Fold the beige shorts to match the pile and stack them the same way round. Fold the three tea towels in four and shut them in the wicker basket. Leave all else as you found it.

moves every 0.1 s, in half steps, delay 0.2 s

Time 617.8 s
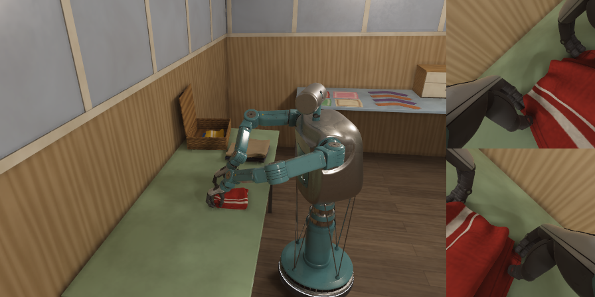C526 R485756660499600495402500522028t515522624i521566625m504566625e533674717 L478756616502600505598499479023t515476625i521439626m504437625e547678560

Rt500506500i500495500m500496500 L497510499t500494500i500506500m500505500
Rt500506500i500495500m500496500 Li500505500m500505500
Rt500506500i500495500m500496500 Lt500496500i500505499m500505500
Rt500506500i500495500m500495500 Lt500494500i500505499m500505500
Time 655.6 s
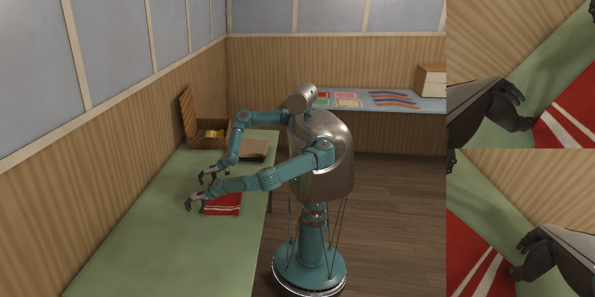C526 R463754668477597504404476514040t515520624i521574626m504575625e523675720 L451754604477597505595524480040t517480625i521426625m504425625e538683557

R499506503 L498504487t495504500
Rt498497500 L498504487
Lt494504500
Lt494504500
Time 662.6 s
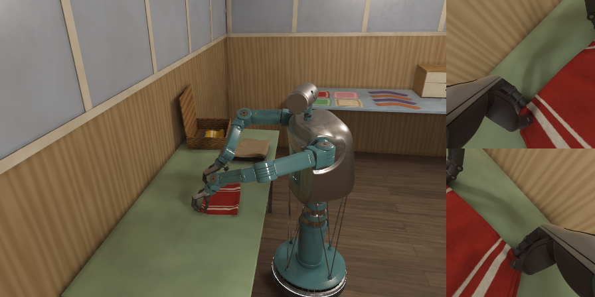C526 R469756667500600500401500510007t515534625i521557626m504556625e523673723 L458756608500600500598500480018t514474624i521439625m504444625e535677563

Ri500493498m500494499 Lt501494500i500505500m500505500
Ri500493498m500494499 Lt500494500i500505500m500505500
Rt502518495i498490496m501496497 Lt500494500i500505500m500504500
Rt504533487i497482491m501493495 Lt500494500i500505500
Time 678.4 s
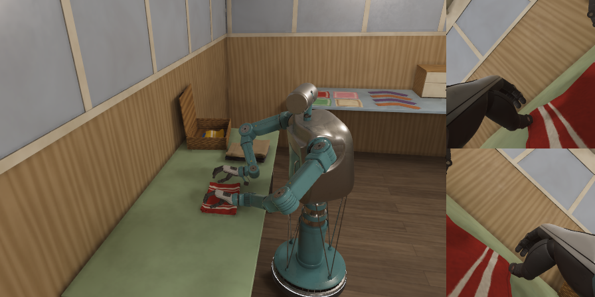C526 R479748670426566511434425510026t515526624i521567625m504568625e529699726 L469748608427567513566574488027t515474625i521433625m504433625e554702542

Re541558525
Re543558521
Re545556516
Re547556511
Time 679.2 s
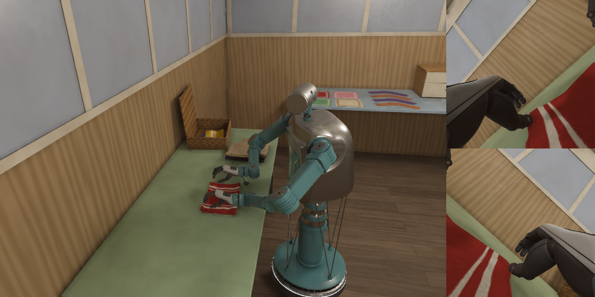C526 R479748670426567511434426510026t515526624i521567625m504568625e546721733 L469748608427567513566574488027t515474625i521433625m504433625e554702542

R495476503498490492500t500485500i500515500m500514500 L503474501500492491500t500513500i500486500m500486500
R490464503499484485500t500482500i500517500m500517500 L507462501499488485500t500517500i500483500m500483500
R487460500499478480500m500513500 L512458501499484480500t500514500i500487500m500486500e484464499
R485466496500474478500i500507500 L514466502499480479500i500492500
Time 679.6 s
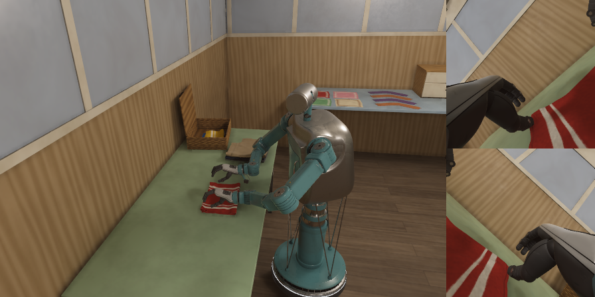C526 R479745670428569508431428507042t515518624i521576625m504575625e552727735 L470745608429569511568572490040t515480625i521425625m504425625e554700542

R485478496503474479500 L516480506500476478500
R484484494504474480500 L516486506501476479500
R483486493503474479500 L518486505501476479500
R484486490503474479500 L519484502501476479500
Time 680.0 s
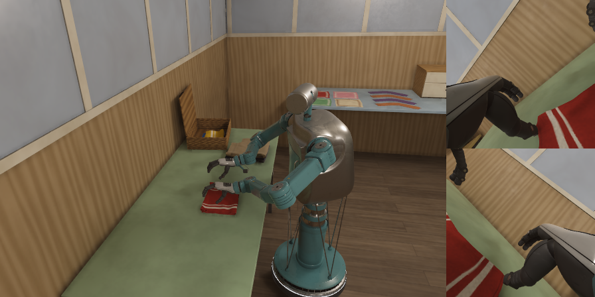C526 R476739669439579497421439493067t515506624i521588625m504588625e548719742 L473739608439579502579561501067t515494625i521412625m504412625e550694543

R482486491503474479500 L520486504501476479500
R482488491503474479500e476450516 L520488504501474479500e476488529
R484488490504472480500 L521490508501474479500
R485492487505472482500 L523492511505476482500
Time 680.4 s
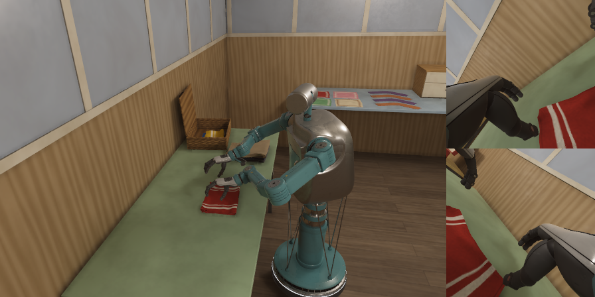C526 R473736667454588489415452476068t515505624i521588625m504588625e544710746 L478736608452588493586548516068t515494625i521412625m504412625e546693547

R488496484506472486500 L526496512506476486500
R490500480507470488500 L527500514508476489500
R492502479508470489500 L528502517507476492500
R492502479508470489500 L529502519507474492500
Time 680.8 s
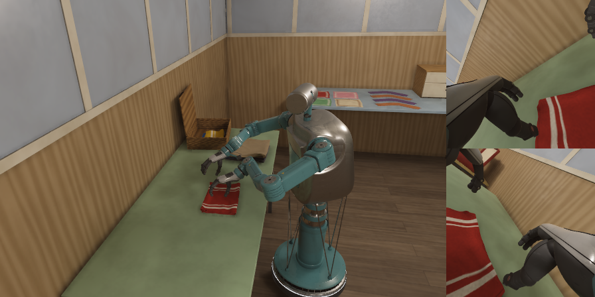C526 R470735664468593485417465457068t515505624i521588625m504588625e539701747 L483735610466593489587536534068t515494625i521412625m504412625e542693554

R492502479508468489500 L531502518510474493500
R491502477508468489500 L531504518510474493500e489508532
R491504477509470491500 L529504519509476491500e482482531
R493504477509470491500 L529504519509476491500e473450531
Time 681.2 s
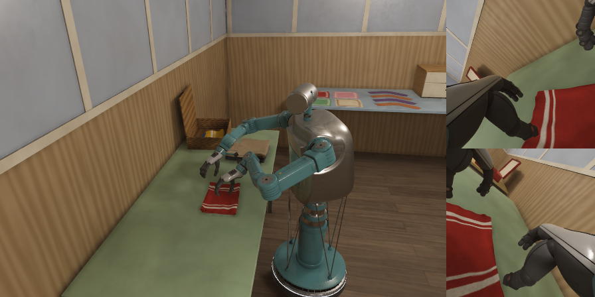C526 R469735659479597485427474437068t515505624i521588625m504588625e534694745 L490735614473596490581528551068t515494625i521412625m504412625e540696561

R493504477510470489500 L529502519510476493500e473436531
R493504477510468489500 L528504517509474491500e478446533
R495506476509468491500 L526506517509474491500e485462534
R498512472507468492500 L524510522510474493500e488478535
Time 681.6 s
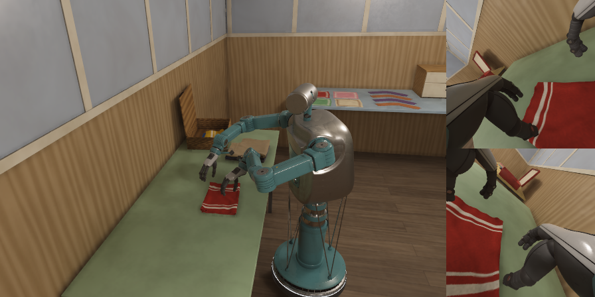C526 R468736655489599488441484421068t515505624i521588625m504588625e529689738 L497736618480598492572520567068t515494625i521412625m504412625e535688567

R501516469507468492500 L520516528510474497500e490490538
R503524465508468494500 L514524533511474499500e493506541
R505528464506468495500 L508530536511474499500e498518541
R509532463506468495500 L507532537512474501500e499524540
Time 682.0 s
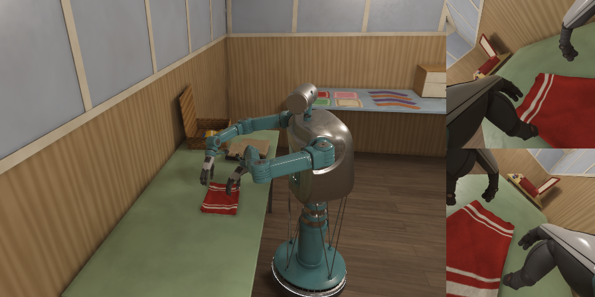C526 R468739649498600493461493408068t515505624i521588625m504588625e526689726 L502738623485599496558512581068t515494625i521412625m504412625e532683575

R510534464505468496500 L505532533512476501500e502528537
R509540472503476496500 L502540528509482500500e505530529
R507546481504484498500 L501546520507486501500e507530523
R505544491 L499542512
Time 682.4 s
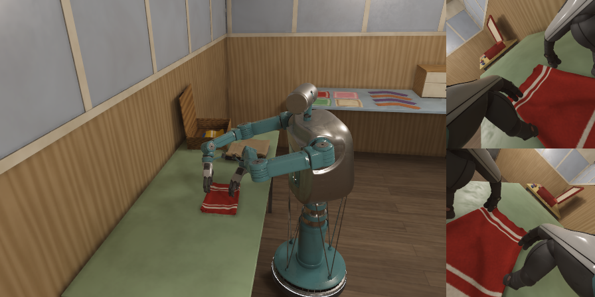C526 R469744642503600497481497402068t515505624i521588625m504588625e524691711 L503744630485599501543506590068t515494625i521412625m504412625e532688584

R503534496 L497534504
R500520500500500500500 L498520501
hold
hold
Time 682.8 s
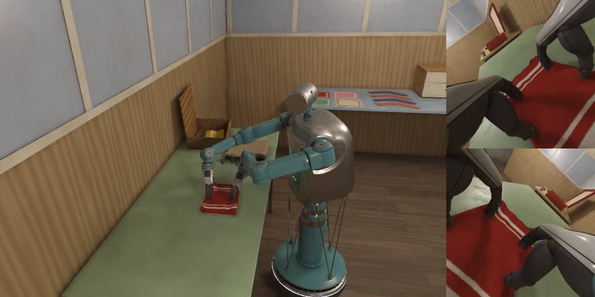C526 R471754639504600499491499400068t515505624i521588625m504588625e526694703 L503754634485599504535502594068t515494625i521412625m504412625e533693587

hold
hold
R500504500 L499502498
R500506500 L497506499
R500508500 L498508501
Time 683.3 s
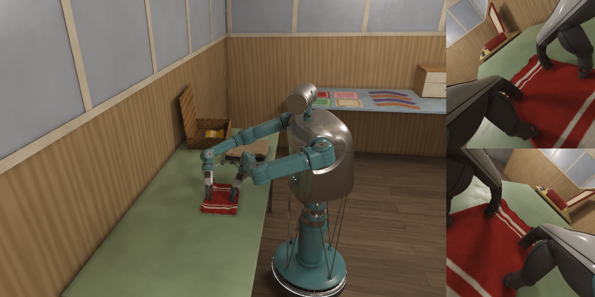C526 R471755639505600499491499400068t515505624i521588625m504588625e526694702 L503755634485599504535502593068t515494625i521412625m504412625e533693587

R500508500 L499508503
R500510500 L500508500
R500512500 L500510500
Rm500501501
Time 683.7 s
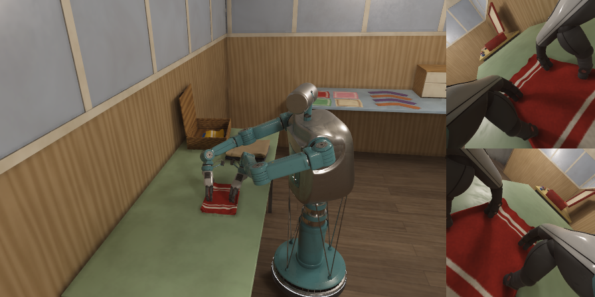C526 R471756639504600498491499400068t515505624i521588625m504588625e526695701 L503756634484599503535502594068t515494625i521412625m504411625e533694588

R501510502 Lt500501499
Lm500501500
Rt501502500m500502501
Rt501502501 Lm500501501
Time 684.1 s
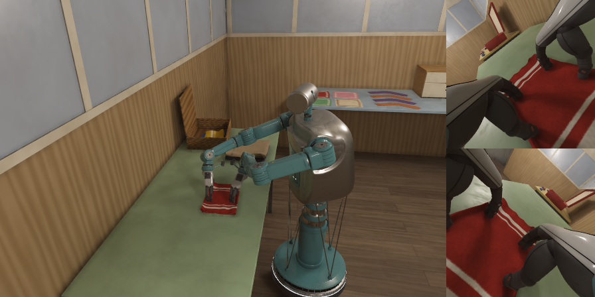C526 R471756638504600498491499400069t515504624i521588625m504587625e526695701 L503756634484599504535502594068t515494625i521412625m504411625e533694588

Rt501503501m499503502
hold
Lt499500501
Rt500503500i500497500m500498501 Lt500495501i500503500m500503501
Rt500504500i500494500m500495500 Lt500493500i500505500m500505500
Lt500495500i500505500
R501510502i500495500m500495500 Lt500495500i500505500m500505500
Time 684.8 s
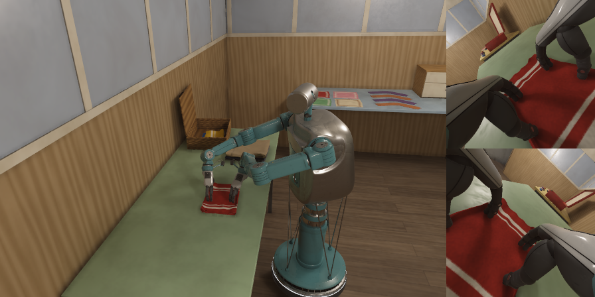C526 R471756638504600498491498400066t515506625i521587625m504587626e526695701 L503756634484599503535503594067t515494624i521413625m504412625e533694588

Rt500504500i500495500m500495500 Lt499495500i500505500m500505500
Ri500495500m500495500 Li500505500
Rt500504500i500495500m500495500 Li500505500m500505500
Rt500504500i500495500m500495500 Lt500495500i500505500m500504501
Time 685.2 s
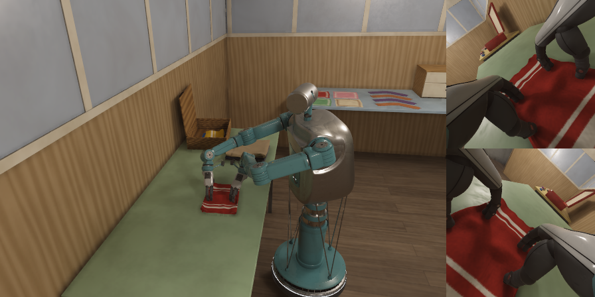C526 R471756638504600498491499400059t515507625i521580625m504582625e526695701 L503756634484599504535502593057t516490624i521420625m504416625e533694588

R499510503t500505500i500495500m500495500 Lt500495500i500505500m500504501
Ri500495500 Li500505500m500504501
Rt500505500i500495500m500496501 Lt500495500i500505500m500504500
Rt500505500i500495500m500496501 Li500505500m500504500
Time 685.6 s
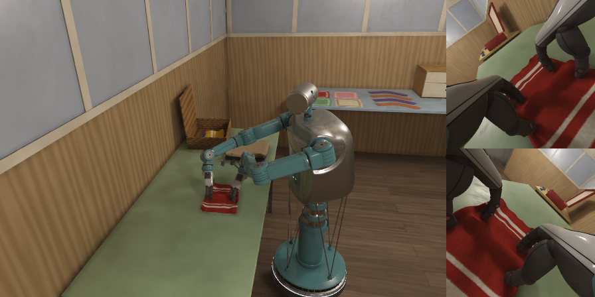C526 R471756638504600498491499400051t515509624i521574625m504577625e526695701 L502756634484599503535502593049t516486624i521426625m504420625e533694588

Rt500505500i500495500m500496501 Lt499496500i500505500m500504500
Rt500506500i500495500m500495500 Lt499496500i500505500m500504501
Rt500506500i500495500m500495500 Lt499496500i500505500m500504501
Rt500506500i500495500m500495500 Lt500495500i500505500m500504501
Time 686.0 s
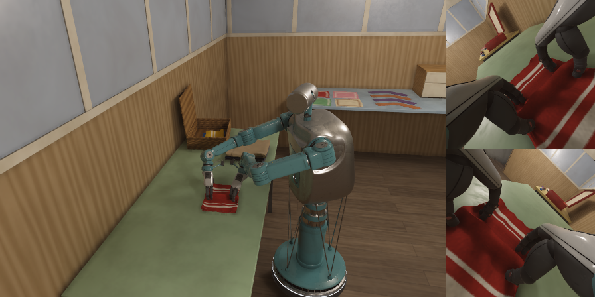C526 R470756638504600498491499400043t515513624i521568625m504573625e526695701 L503756634484599504536502593041t516483624i521432625m505424625e533694588

Rt500506500i500495500m500496500 Lt500495500i500505500m499504500
Rt500506500i500495500m500496501 Lt500495500i500505500m499504500
Rt500506500i500495500m500496501 Lt500495500i500505500m499504500
R501512502t500507500i500495500m500496501 Lt500495500i500505500m500504501
